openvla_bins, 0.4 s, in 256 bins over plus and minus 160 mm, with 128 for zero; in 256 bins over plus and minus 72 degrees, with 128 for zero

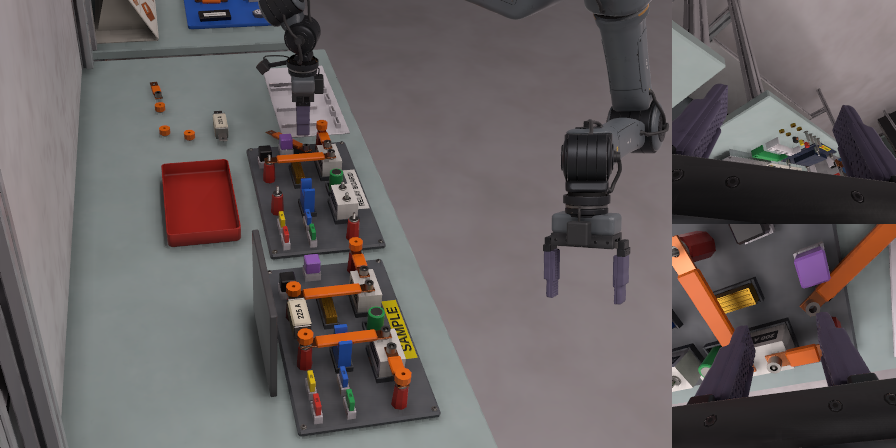R -75 -227 1891, -2 85 53, -5 -53 85, 56. L 387 105 1293, 2 99 12, 83 5 -56, 94. Base. Camera 1098, 5 -79 -61

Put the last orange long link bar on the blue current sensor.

107 112 170 124 174 154 151 128 128 128 128 128 128 255 128 128 128
